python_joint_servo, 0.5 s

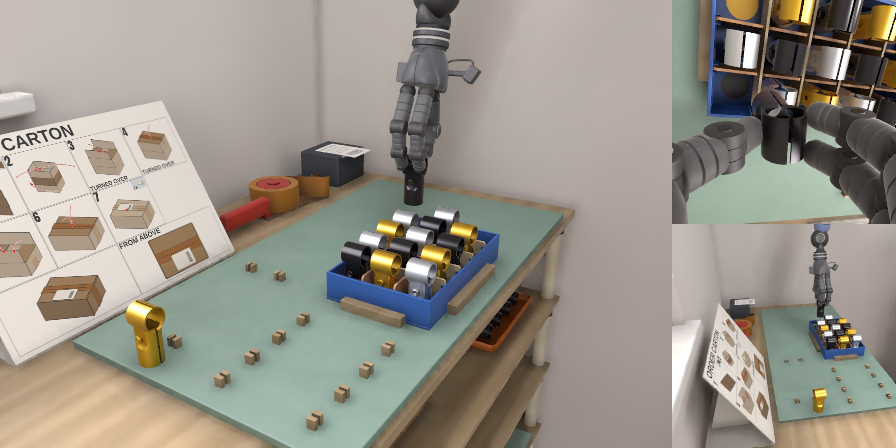R joints 11 132 -97 121 8 13 74, 114 -800 187, 24 6 -97, 95 22 24, 28, tips 0 -25 176, 15 25 178, -15 25 178. Torso joints 876. Base. Camera 949 -264 470, -70 -60 -38, -65 76 -1
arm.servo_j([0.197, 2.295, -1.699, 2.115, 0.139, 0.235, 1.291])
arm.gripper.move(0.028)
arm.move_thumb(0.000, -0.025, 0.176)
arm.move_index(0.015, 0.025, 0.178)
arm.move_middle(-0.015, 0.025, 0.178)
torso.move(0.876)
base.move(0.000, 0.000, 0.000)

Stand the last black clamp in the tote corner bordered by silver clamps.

arm.servo_j([0.236, 2.245, -1.789, 2.096, 0.168, 0.176, 1.346])
arm.gripper.move(0.013)
arm.move_thumb(0.000, -0.013, 0.172)
arm.move_index(0.015, 0.014, 0.175)
arm.move_middle(-0.015, 0.016, 0.175)
